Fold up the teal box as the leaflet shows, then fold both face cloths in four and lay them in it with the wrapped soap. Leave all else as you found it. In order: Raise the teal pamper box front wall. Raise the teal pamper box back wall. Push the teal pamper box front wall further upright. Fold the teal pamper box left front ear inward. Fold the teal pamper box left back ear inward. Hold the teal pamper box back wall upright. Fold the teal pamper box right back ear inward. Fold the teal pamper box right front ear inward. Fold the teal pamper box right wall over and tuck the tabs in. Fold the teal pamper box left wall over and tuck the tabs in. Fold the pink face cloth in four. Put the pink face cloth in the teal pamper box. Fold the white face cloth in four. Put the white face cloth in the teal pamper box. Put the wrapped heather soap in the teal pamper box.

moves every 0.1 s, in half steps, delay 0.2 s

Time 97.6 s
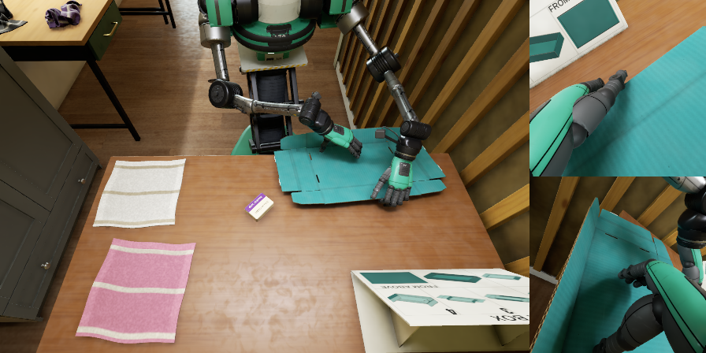C557 R568685400512599499599488490096t515488623i521606624m503607625r487607622l472604602e469659443 L598692363479598501507500600000t564404580i523419605m504416611r487422606l468431591e611648470

R490500474500478506500
R491502480500482506500
R496508487499490504500
R498510492
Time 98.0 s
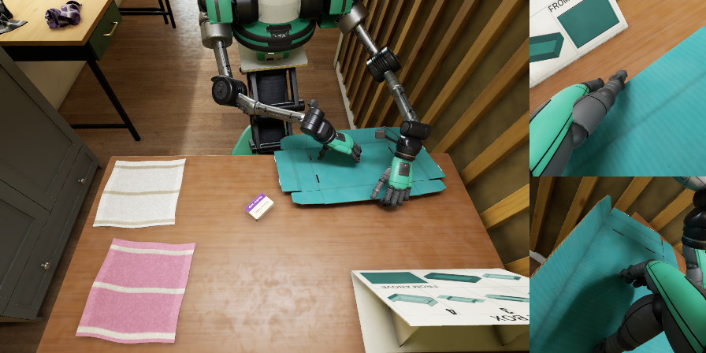C557 R566685394508600500600492505096t515488623i521606624m503607625r487607622l472604602e474652439 L598692363479598501507500600000t564404580i523419605m504416611r487422606l468431591e611648470

R499508498
hold
hold
Rt500499500
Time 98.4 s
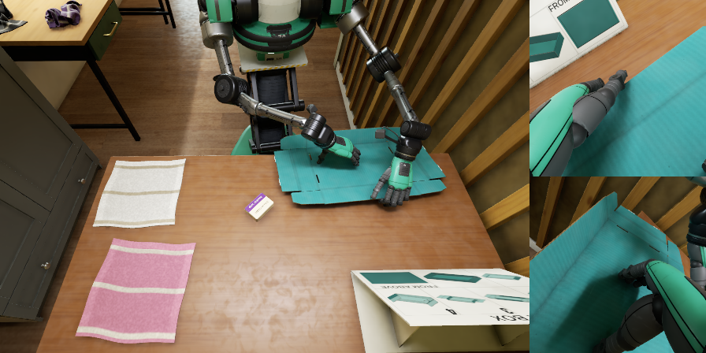C557 R565687392505600501599495511096t515488623i521606624m503607625r487607622l472604602e475650438 L598692363479598501507500600000t564404580i523419605m504416611r487422606l468431591e611648470

hold
R500504500
R500510500
R501514502t500501500
R499518503m501500500
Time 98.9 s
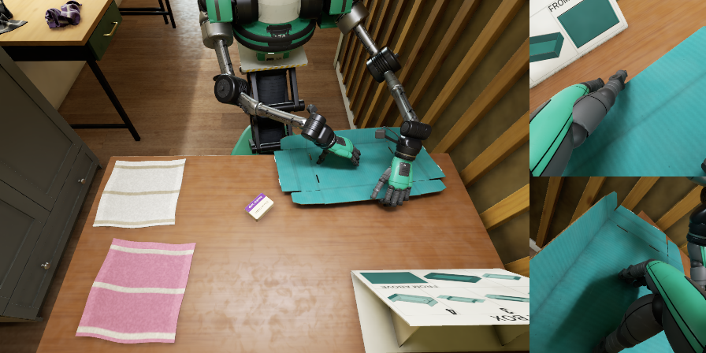C557 R565687392505600500599495511096t515487623i521606624m503607625r487607622l472604602e476650438 L598692363479598501507500600000t564404580i523419605m504416611r487422606l468431591e611648470

R498522501
R498524501t501503501
R497526499t501504502m501500501 Ll500501500
R496528499t501506502
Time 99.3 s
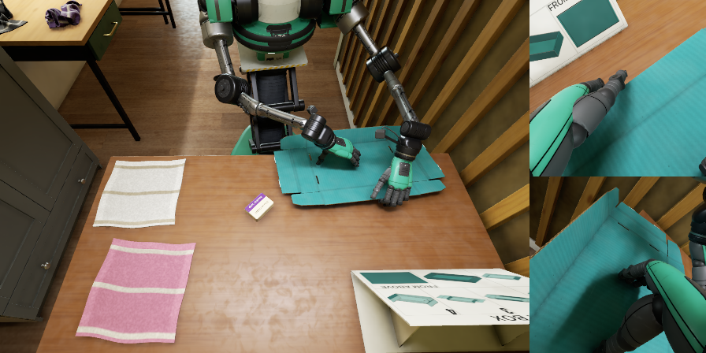C557 R566688392505600500599495511096t514485622i521606624m504606625r487607622l472604602e476651438 L598692363479598502507500600000t564404580i523419605m504416611r487422606l468431591e611648470

R496528499 Ll500501499
R496530499t501507503m500502501
R496532499t501508503
hold
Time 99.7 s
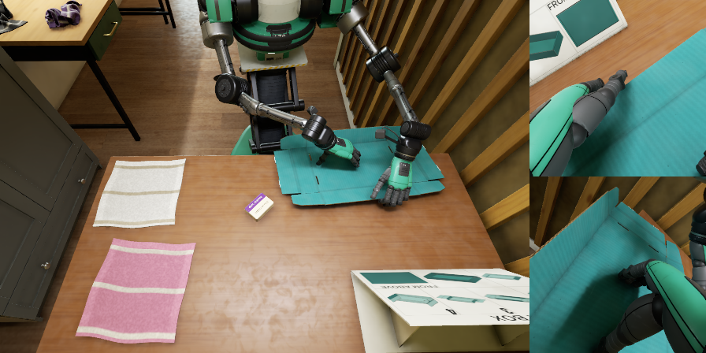C557 R566689392506600499599494511096t515484621i521606624m504605625r487607622l472604602e476651439 L598692363479598502507499600000t564404580i523419605m504416611r487422606l468431592e611648470

Rt501510503 Li501501499
R494534500 Ll501501499
Rt501511504m500503501
Rt502512504
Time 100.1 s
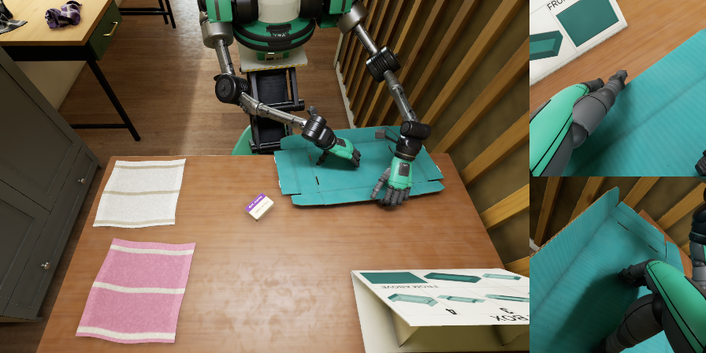C557 R566689392506600499599494511096t515484622i521606624m504605625r487607622l472604602e476651439 L598692363478598502507499600000t564404580i523419605m504416611r487422606l468431591e611648470

Rt502512504
Rt502512504m500503500
Rt502513504
R498534501
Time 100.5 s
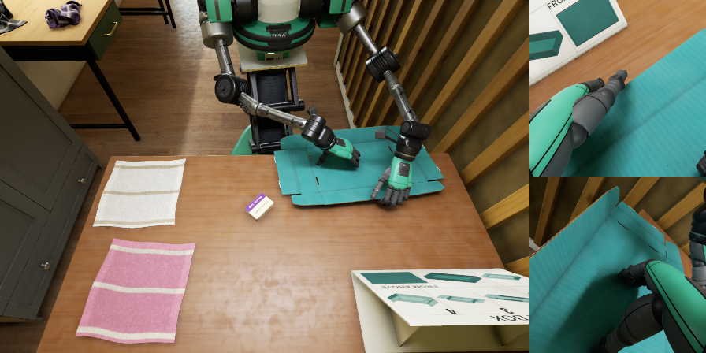C557 R566689392506600499599495511096t515486622i521606624m504606625r487607622l472604602e476651439 L598692363478598502506499600000t564404580i523420605m504416611r487422606l468431591e611648470

R498536501t502513504 Ll500502499
R498538501
R496540501t502514504
R496540501 Ll501501498
R496540501t502515504
R498540501t502516504
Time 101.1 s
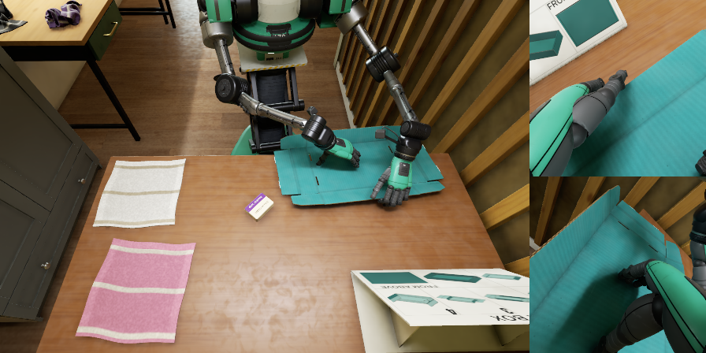C557 R566689392506600499599495511096t515485622i521606624m504606625r487607622l472604602e476651439 L598692363478598502506499600000t564404580i523420605m504416611r487422606l468432591e611648470

R498542501m499503501 Li500501499
Rt502517504
Rt502518505
hold
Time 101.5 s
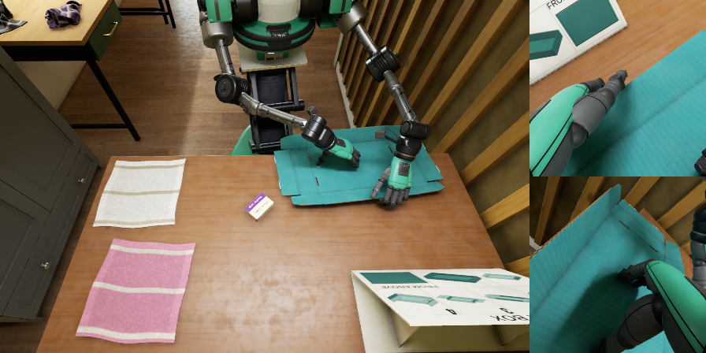C557 R566689392505600499599495511096t515485622i521606624m504606625r487607622l472604602e476651439 L598693364478598502506499600000t564404580i523420605m504416611r487422606l468431591e611648470

Rt502519505 Ll500502499
hold
Rt503519505
Rt503520505m499504500
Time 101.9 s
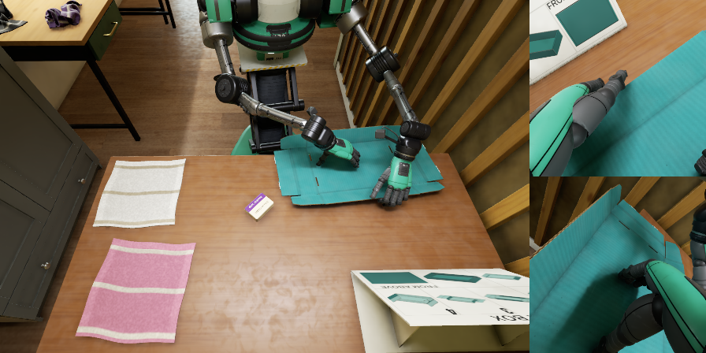C557 R566689392506600499599495511096t515486622i521606624m504606625r487607622l472604602e476651439 L598693364478598502506499600000t564404580i523420605m504416611r487422606l468431591e611648470

hold
Li500500499
Rt503520504 L501496497497498499500l501501499
L503494501
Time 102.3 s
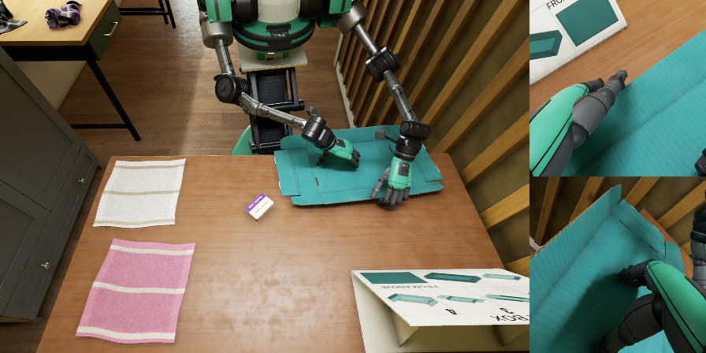C557 R566689392505600499599495511096t515486622i521606624m504607625r487607622l472604602e476651439 L598693364478598502507499600000t564404580i523420605m504416611r487422606l468432591e611648470

L503490503
L501484504
Rt503521505m499502501 L500480506499498496500i500501500
R498540501m498502501 L501480508
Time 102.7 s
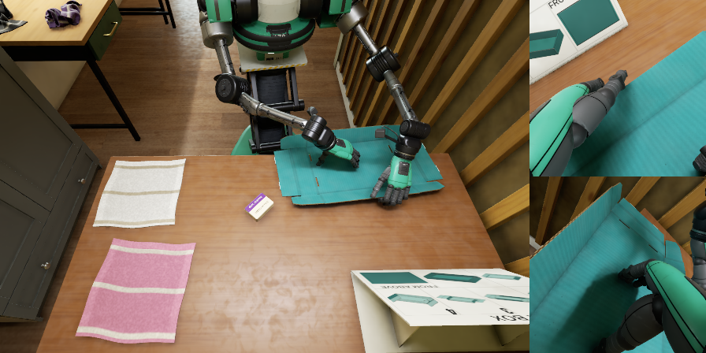C557 R566689392505600499599495511096t515486622i521606624m505607625r487607622l472604602e477651439 L598692364478598502506499600000t564404580i523419605m504416611r487422606l468431591e612649471

L499480511
Rt503521505 L499482515497500499500
L499482517l501503498
Rm497499501 L500486519
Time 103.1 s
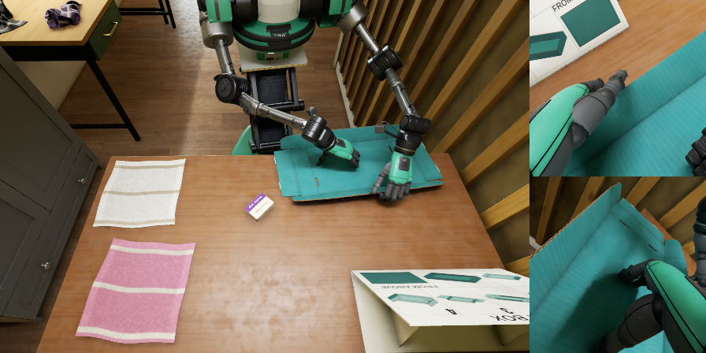C557 R566690392505600499599495511096t515487623i521606624m505609625r487607622l472604602e477651439 L598689366479598502505499600000t564404580i523419605m504416611r487422606l468431591e614649473

R498540501m497498501 L498488520i501502499
Rt503520504m497497501 L498492520l500503499
Rm497496501 L499494517i501502498
Rm497495501 L499498515
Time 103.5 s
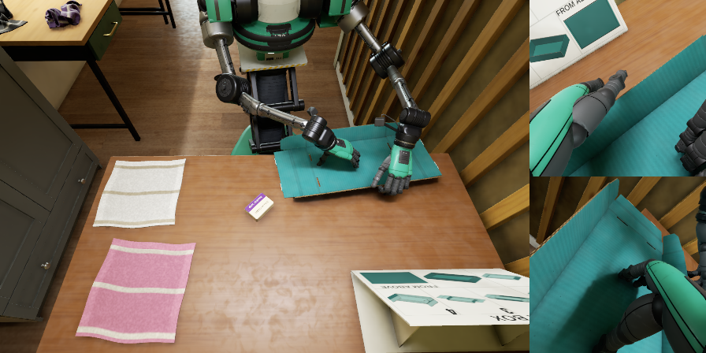C557 R566690392505600499599496512096t515488623i521606624m505610625r487607622l472604602e477651439 L598686370479598501505500600000t564404580i523419605m504416611r487422606l469431591e617649477

Rt503521504 L500500515
Rm497494501 L500500513i500503499
L501502510
R495542497m497493501 L502502508
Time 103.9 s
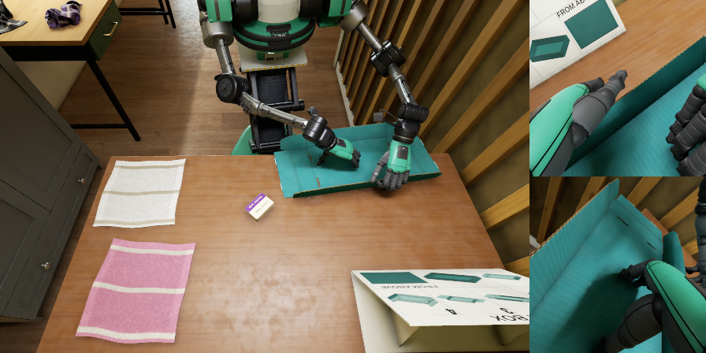C557 R566690392504600499599496512096t515487623i521606624m504610625r487607622l472604602e477650439 L597685373479598501505500600000t564404580i524418604m504416611r487422606l468432591e619649480

Rt503522505 Li499503499
Rm497492502 L503504501l500502499
Rm498492502 Li499504499
Rt503522505
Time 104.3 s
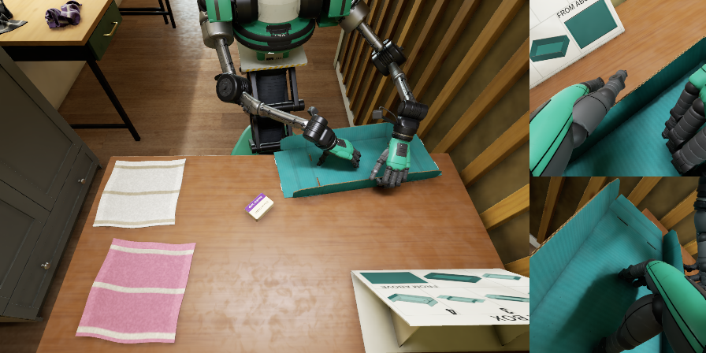C557 R566690392504600499599496512096t515487623i521606624m504609624r487607622l472604602e477650439 L597685375479598501505501600000t564404580i523419604m504416611r487422606l468432591e620650481

R496542499m499492502 L503506501i500504500l501501500
L503508503
Rm500492503 L502510506
L503510510503498501500
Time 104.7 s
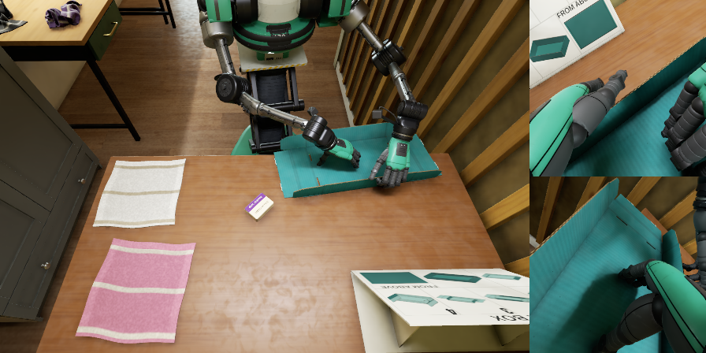C557 R566690392504600499599496511096t515488623i521606624m502607624r487607622l472604602e477650439 L597684375479598500505501600000t564404580i523419605m504416611r487422606l468432591e620650481

Rt503522504 L502510514
Rm501492502 L502510518502498499500l500501500
Rt502522504 L502510520i501505499
L502510520502498499500
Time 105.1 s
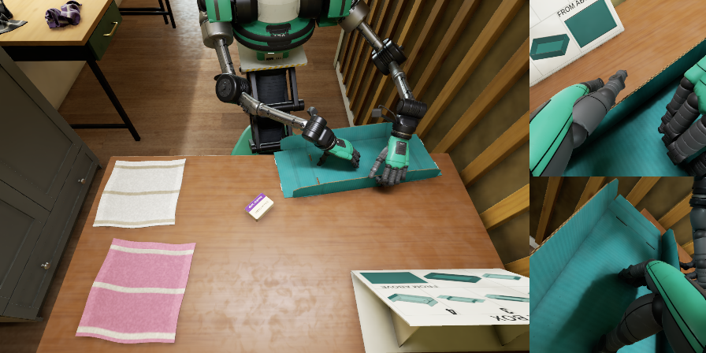C557 R566690392505600499599495511096t515488623i521606624m503607625r487607622l472604602e477651439 L596685377478598500504500600000t564404580i523419605m504416611r487422606l469432591e621650483

L500510521
L499512523
Rm501492502 L499512523l499500499
L500516521i499506498
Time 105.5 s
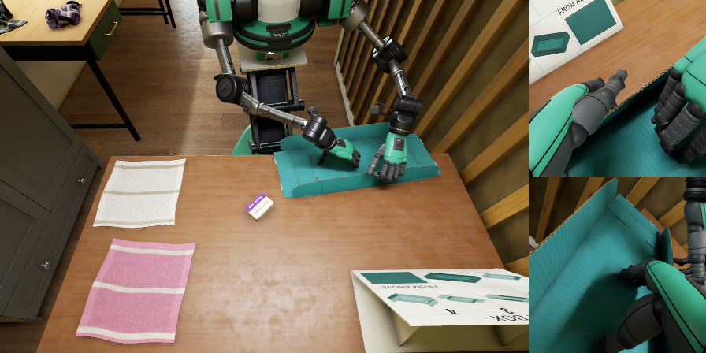C557 R566690392505600499599495511096t516487623i521606624m504607625r487607622l472604602e477650439 L596685381479598500503501600000t564404580i524418605m504416611r487422606l469432591e622650487

Rm501491502 L500518519r500501500l500499500
L500520515
L500520513
L501520510i500501500m501502500r500503500
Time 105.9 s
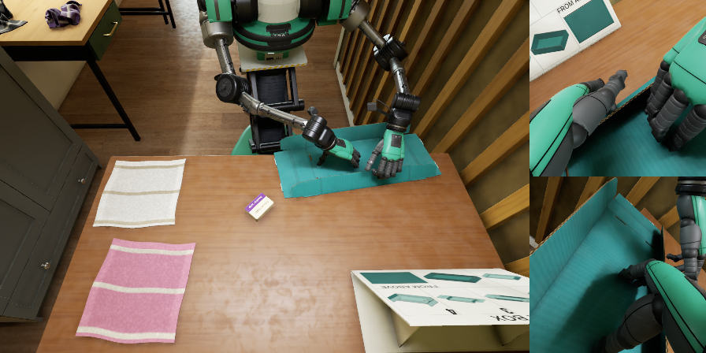C557 R566690392505600499599495511096t516487623i521606624m504607625r487607622l472604602e477650439 L595686385479598500503501600000t564404580i523422604m504415611r487420606l468432591e624650490

Rt501522505 L501522510
Li500500501r500505500
Lm500504500
Li500499501r501506499
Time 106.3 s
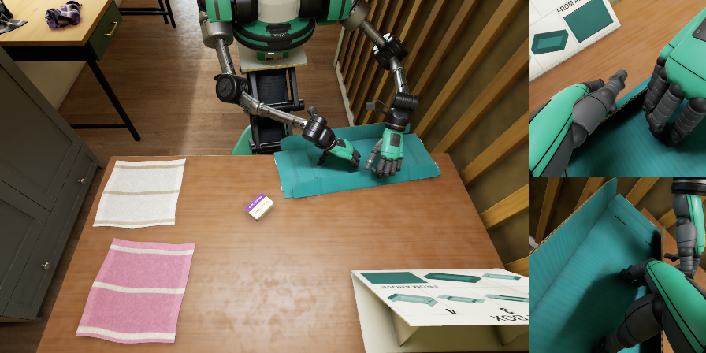C557 R566690392505600499599495511096t516488623i521606624m504607625r487607622l472604602e477650439 L595686386479598499503502600000t564404580i523422604m505413611r486418606l468431591e625651492

Lm500505500r501507499
Rt501521504m501490501 Li500499501
Rt501520504 Li500499500m500506500r500508499
Li500499500
L501516497508498499500i500499500m500506500r500508499
L503508484i500499500
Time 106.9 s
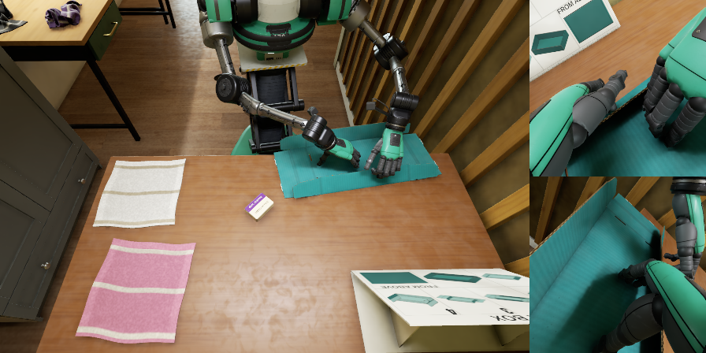C557 R566690392505600499599495511096t515487623i521606624m504607625r487607622l472604602e477651439 L595686386479598498504502600000t564404580i523421605m505414611r487419606l468431591e625651492

L506506473m500505500r500507498
Rm500490502 L509506468m500503500
L509510463m500501500
L510510459r500501501
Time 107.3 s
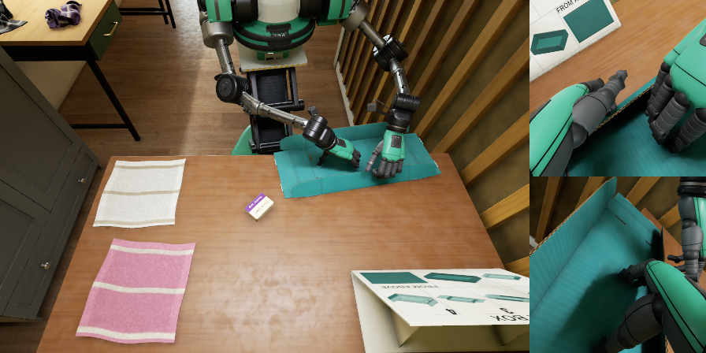C557 R566690392504600499599496511096t515487623i521606624m504607625r487607622l472604602e477650439 L596685383479598500503500600000t564404580i523420605m505419611r487425605l468431591e623651489

R496544499m501490503 L509504457m500497500r500499501
L509494457m500496500r501499501
L509476468r500497501
Rt501522505 L509460482r500496501
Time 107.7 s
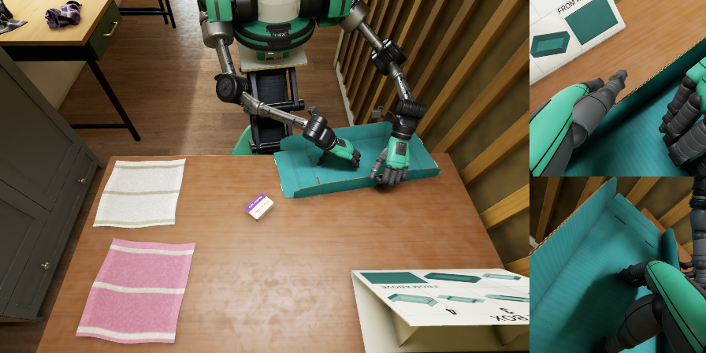C557 R567690392504600499599496511096t515487623i521606624m504607625r487607622l472604602e477651439 L597685377479598501503499600000t564404580i523420605m505420611r487426605l468431591e620650482

L508452499499498498500
L511454513497498497500
L509464529494494494500e532488536
L510476545491492490500
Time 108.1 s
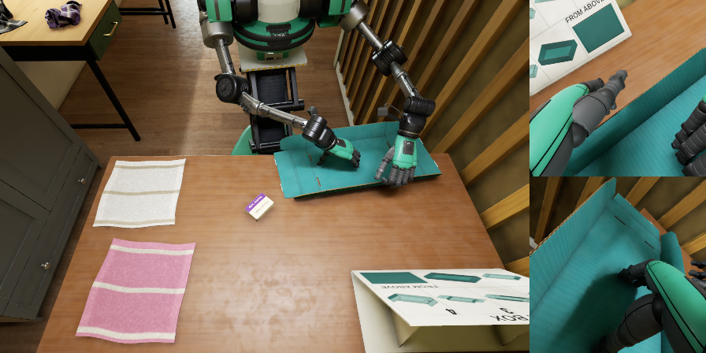C557 R567690392505600499599495511096t515487623i521606624m504606625r487607622l472604602e477651439 L598677373480598501502499600000t564404580i523419605m505416611r487422606l468431591e619647478

Rm500490502 L508484552488490489500
L508488552489492491500
Rt502521505 L508488544489492493500
R495546497t502520505 L508490539491494492500
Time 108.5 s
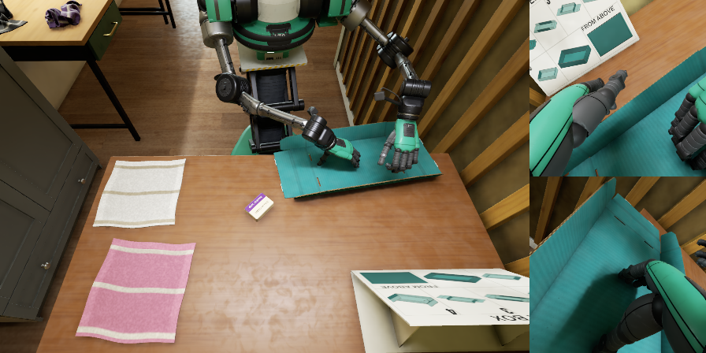C557 R566690392505600499599495511096t515488623i521606624m504606625r487607622l472604602e477651439 L600670381486599493497506600000t564404580i523419605m505416611r487422606l468431591e626645488

L505492536491494492500
Rm500491502 L504492532494494494500
Rt502520504 L504494526494494495500
Rt502519504 L507496521494496495500
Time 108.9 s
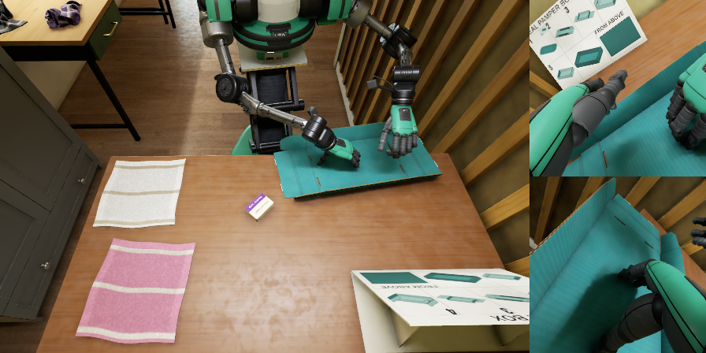C557 R567690392506600499599495511096t515487623i521606624m504606625r487607622l472604602e477651439 L601667390493599485493515599000t564404580i523419605m505416611r487422606l468431591e632643499

L507500515497498497500
L505502503499498498500
hold
L502504493
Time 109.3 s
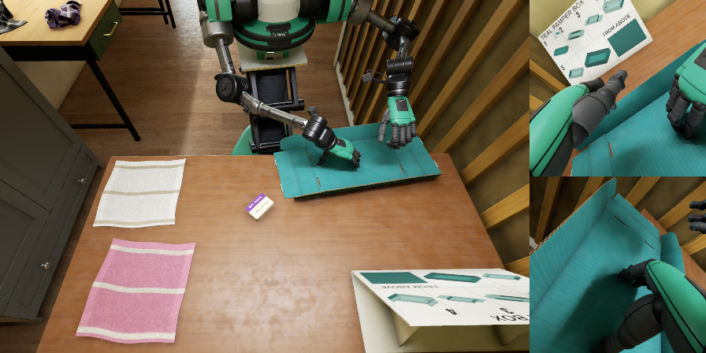C557 R567690392505600499599495511096t515487623i521606624m504606625r487607622l472604602e477650439 L602665396497598480491520598000t564404580i523419605m505416611r487422606l468431591e635640506

Rt502521504
Lt501501500i500500501
Lt509513508i500496508m500498502r500499501
Rt502521505 Lt511542527i499488517m500492507r500495505l500497504
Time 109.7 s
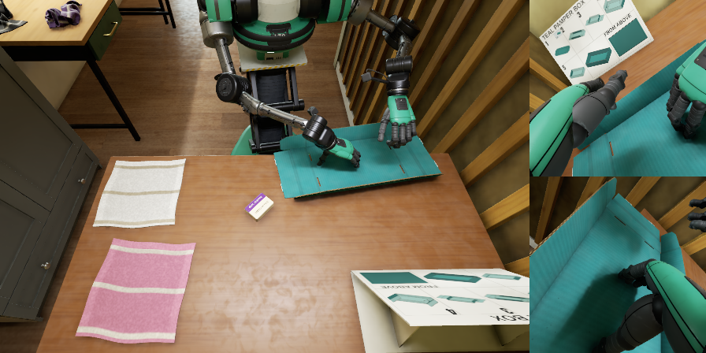C557 R567690392505600499599495511096t515487622i521606624m504606625r487607622l472604602e477650439 L602665396497598480490520598000t564404580i523419605m505416611r487422606l468431591e635640506

Rm500492501 Lt490572541i498477517m499486511r500485512l502487512
Rt501522505 Lt450589535i498481509m499482511r501480513l502470512
Lt443567518i499491502r501478509l503468505
Lt462539502i500498500m500492503
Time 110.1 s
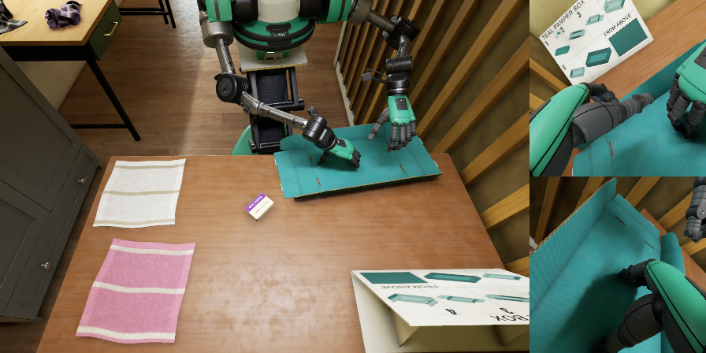C557 R567690392505600499599495511096t515487623i521606624m504606625r487607622l472604602e477650439 L602665396497598480490520598041t568458615i522399624m505404621r487411616l469422600e635640506

Lt487516497r500494501l502494498
Rm500492502 Lt493506498m500499500
L499506498500500500500
Rt502521504 L494508513497500499500
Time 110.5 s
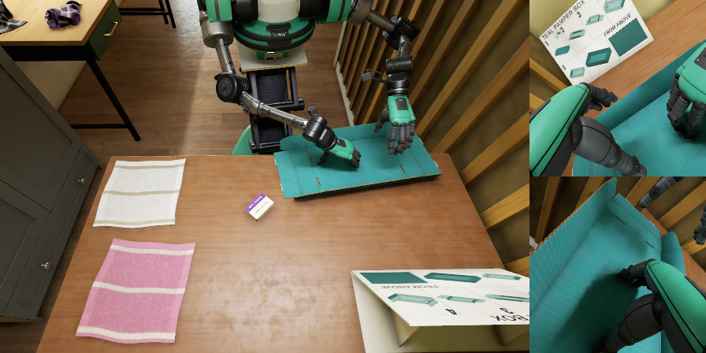C557 R567690392505600499599495511096t515487623i521606624m504606625r487607622l472604602e477650439 L602665396497598480490520598096t520511624i521394624m504393625r488393622l471396602e635640506

L487508531495498497500
L480510548490498495500
Rm500492503 L475510558488498495500
L471514566487498494500
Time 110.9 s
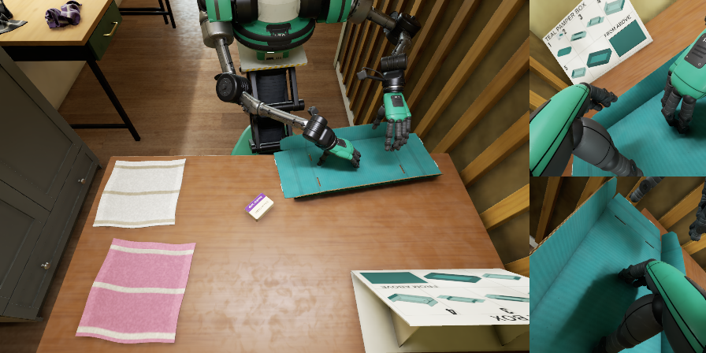C557 R567690392505600499599496511096t515487623i521606624m504606625r487607622l472604602e477650439 L600665400498597478490522597096t515512623i521394624m504394625r488393622l472396602e636638509

L471518566488498495500e518418549
L472530551492500496500e514432529
L481540531496500499500e504470513
L488546510e499510504
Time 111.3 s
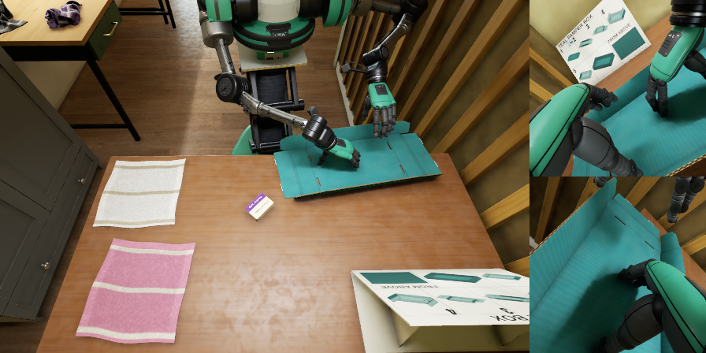C557 R566690392505600499599495511096t515487623i521606624m504607626r487607622l472604602e477650439 L593667415503594467490533594096t515512623i521394624m504394625r488393622l472396602e640626521

Rt502519505 L496542499500500500500e496526501
Rt501518504 L500526494
Rm500492501
Rt501518504 L503504495
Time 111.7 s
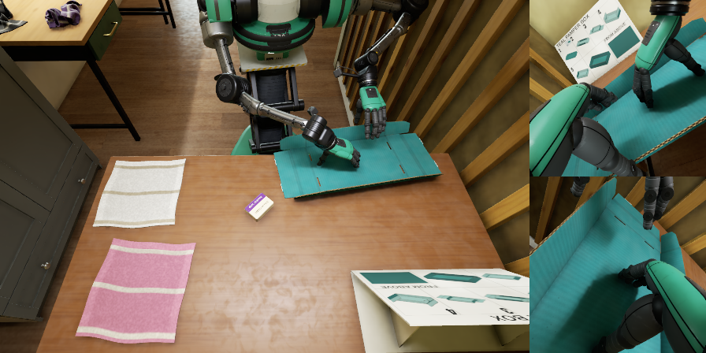C557 R567690392505600499599495511096t515487623i521606624m504606626r487607622l472604602e477651439 L590675418504594466490535593096t515512623i521394624m504394625r488393622l472396602e640624522

Rt501518504
Rt501518504
hold
Rt501518504m500493502 L502504493
Rt501517504 L503506491
L505506488
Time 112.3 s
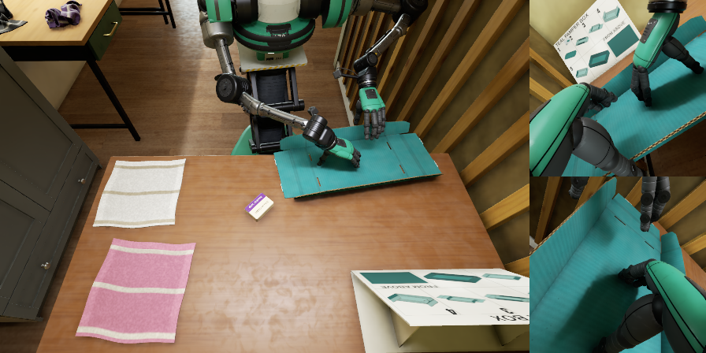C557 R567690392505600499599495511096t515486623i521606624m504606625r487607622l472604602e477651439 L590676418504594466490534593096t515512623i521394624m504394625r488393622l472396602e640625523

hold
Rt501516504 L502504493
hold
hold
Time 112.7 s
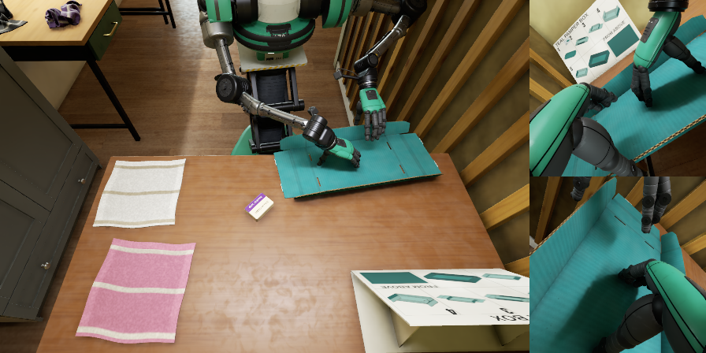C557 R567690392505600499599495511096t515486623i521606624m504606625r487607622l472604602e477651439 L591676417504594466490534593096t515512623i521394624m504394625r488393622l472396602e640626522

Rt501515504m500494502 L503506491
L503508484500500500500
L504508480498500501500
L505506477
L507504475
